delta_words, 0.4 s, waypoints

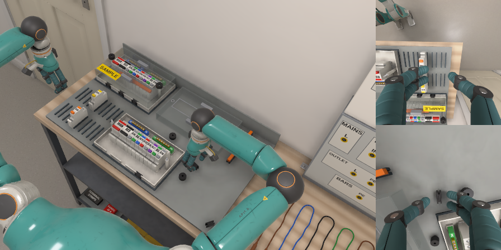R 90 1075 643, 0 100 -1, -75 -1 -66, 32, tips 0 -25 145, 12 24 146, -12 24 147. L -406 938 851, 0 100 0, -78 0 62, 38, tips 0 28 146, 12 -27 147, -12 -27 147. Base. Camera 1126, 4 80 60, 100 -6 0

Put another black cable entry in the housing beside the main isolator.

R left 2 down 6 away 1 ccw 1 close 9t500504500i500495500m500495500 L right 1 tipaway 0 close 1t500500500i500500500m500500500 B500500500
